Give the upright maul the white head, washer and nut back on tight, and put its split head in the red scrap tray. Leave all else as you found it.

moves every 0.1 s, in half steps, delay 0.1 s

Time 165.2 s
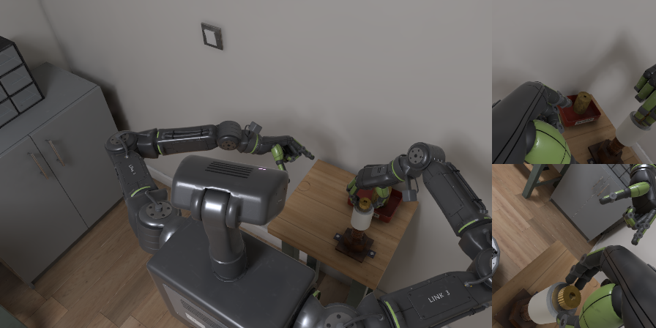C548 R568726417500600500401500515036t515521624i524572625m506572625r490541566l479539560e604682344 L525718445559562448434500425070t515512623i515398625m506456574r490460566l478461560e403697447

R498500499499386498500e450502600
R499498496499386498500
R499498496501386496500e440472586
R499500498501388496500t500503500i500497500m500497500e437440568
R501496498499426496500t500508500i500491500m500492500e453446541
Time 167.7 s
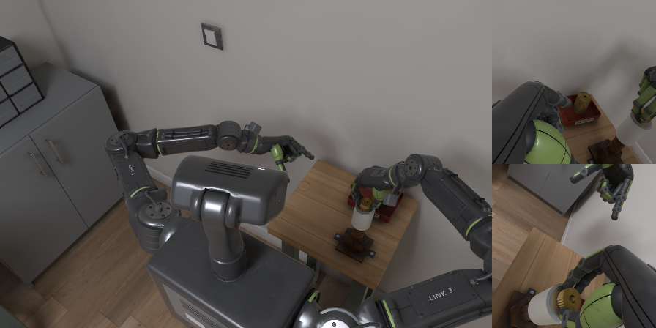C548 R568726417500600499431501573022t514527624i524562625m506564625r490541557l479541552e605666331 L524718445559562448434500425070t515512623i515398625m506456574r490460566l478461560e403697447

R497498497500566500500t503513497i499494498m500493497r500501499l500501499
R497498497500558500500
R499498498500554500500r500501499
R499498498500554500500e461438516
R499498496500556500500e477470515
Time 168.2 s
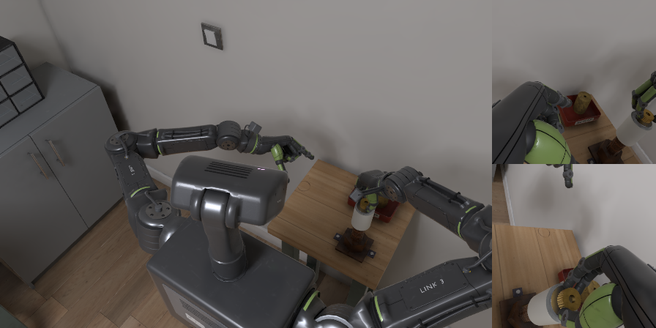C548 R568726417500600500483500599022t515526624i524563625m506564625r490543556l478542551e597647328 L524718445559562448434500425070t515512623i515398625m506456574r490460566l478461560e403697447

R499498496500558500500e498502515
R499498498500560500500e510524520
R502498499502564501500e511532530
R502498499501582502500e494518552
R500498500501602502500m500493498
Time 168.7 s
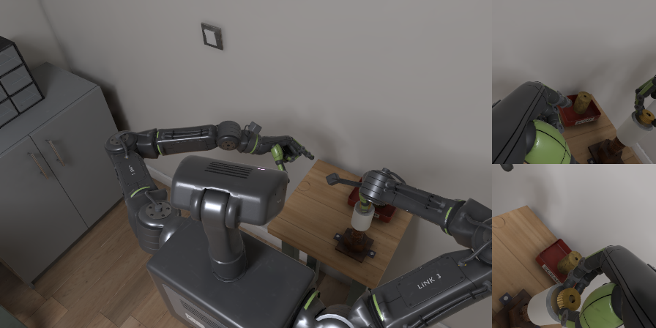C548 R568726417500600499549501587022t515526624i524563625m506564625r490543556l478542551e596648336 L525718445559562448434500425070t515512623i515398625m506456574r490460566l478461560e403697447

R498498499500612500500t502516496i498493498m500492497
R498500499500614500500t502518495i498492498e434480596
R498500499500614500500t503520494i498491497m499490496
R499498498500614500500
R501498496500614500500e464534569
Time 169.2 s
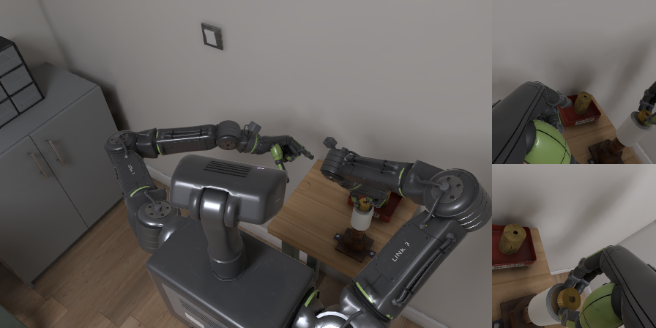C548 R568726417500600501600500509022t515527624i523563625m506564625r490543556l478542551e583645356 L524718445559562448434500425070t515512623i515398625m506456574r490460566l478461560e403696447

R501498496498608501500t502515496i499492498m500492497
R501498496498570501500t501506499i500497499m500497499
R499498496500524500500t500499500i500501500m500501500
Rt500497500i500503500m500503500
Rt500495500i499505500m500505500
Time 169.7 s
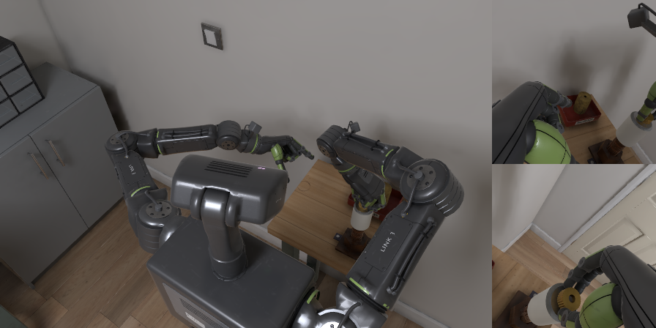C548 R567726417500600500585500448026t515525624i524565625m506566625r490543556l478542551e577651367 L524718445559562448434500425070t515512623i515398625m506456574r490460566l478461560e403697447

Rt500494500i500508500m500507500r500498503l500499501
Rt500497500i500507500m500505500r500498506l500498505
Rr500499504l500498504
R501498498500496500500t500501500i500501500r500501505l501499506
R501498498500458500500r500500505
